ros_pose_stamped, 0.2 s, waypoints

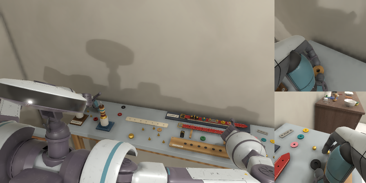R 733 -686 839, 43 0 -90, 0 -100 0, 29, tips 24 24 134, 25 93 135, 9 54 93. L 901 327 833, 32 -28 -90, -64 -77 1, 12, tips 24 -34 133, 26 -79 135, 9 -53 88. Camera -344 -437 1934, 78 28 -57, 29 -95 -7
right_pose: {position: {x: 0.7330, y: -0.6860, z: 0.8390}, orientation: {x: -0.975, y: 0.002, z: -0.221, w: 0.000}}
right_gripper: {position: 0.0292}
right_thumb: {thumb_x: 0.0240, thumb_y: 0.0238, thumb_z: 0.1337}
right_index: {index_x: 0.0246, index_y: 0.0926, index_z: 0.1347}
right_middle: {middle_x: 0.0089, middle_y: 0.0543, middle_z: 0.0927}
left_pose: {position: {x: 0.9006, y: 0.3265, z: 0.8327}, orientation: {x: 0.917, y: -0.333, z: 0.204, w: 0.077}}
left_gripper: {position: 0.0123}
left_thumb: {thumb_x: 0.0243, thumb_y: -0.0336, thumb_z: 0.1331}
left_index: {index_x: 0.0263, index_y: -0.0795, index_z: 0.1351}
left_middle: {middle_x: 0.0089, middle_y: -0.0531, middle_z: 0.0885}

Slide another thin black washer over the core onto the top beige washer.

right_pose: {position: {x: 0.7329, y: -0.6863, z: 0.8398}, orientation: {x: -0.975, y: 0.002, z: -0.221, w: 0.001}}
right_gripper: {position: 0.0295}
right_thumb: {thumb_x: 0.0241, thumb_y: 0.0236, thumb_z: 0.1342}
right_index: {index_x: 0.0247, index_y: 0.0926, index_z: 0.1347}
right_middle: {middle_x: 0.0089, middle_y: 0.0543, middle_z: 0.0928}
left_pose: {position: {x: 0.8751, y: 0.3121, z: 0.9183}, orientation: {x: 0.917, y: -0.332, z: 0.205, w: 0.076}}
left_gripper: {position: 0.0000}
left_thumb: {thumb_x: 0.0243, thumb_y: -0.0390, thumb_z: 0.1312}
left_index: {index_x: 0.0273, index_y: -0.0730, index_z: 0.1326}
left_middle: {middle_x: 0.0089, middle_y: -0.0535, middle_z: 0.0816}
